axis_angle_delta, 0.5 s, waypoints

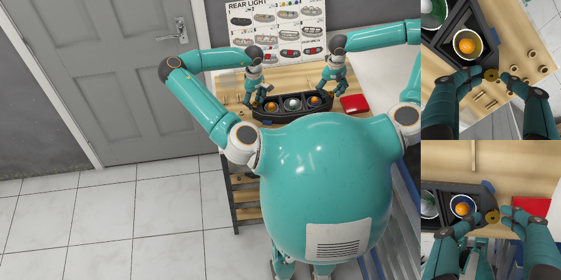R 395 -130 970, 0 1 -100, 14 -99 -1, 33, tips 0 -25 145, 12 25 147, -12 26 147. L 392 162 972, -2 1 -100, -70 72 2, 32, tips 0 26 145, 12 -24 147, -12 -23 147. Base. Camera -637 251 2099, 61 7 -79, -5 -99 -12

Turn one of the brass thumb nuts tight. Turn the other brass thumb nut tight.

right position: 0.0 0.0 0.6; rotation: 0.00 0.00 1.00 39.3; gripper: 3.3; thumb: 0.0 0.0 0.0; index: 0.0 0.0 -0.1; middle: 0.0 -0.1 0.0
left position: 0.0 0.0 0.6; rotation: 0.02 0.00 1.00 39.1; gripper: 3.3; thumb: 0.0 0.0 0.0; index: 0.0 0.0 0.0; middle: 0.0 0.0 0.0
base: 0.0 0.0 0.0
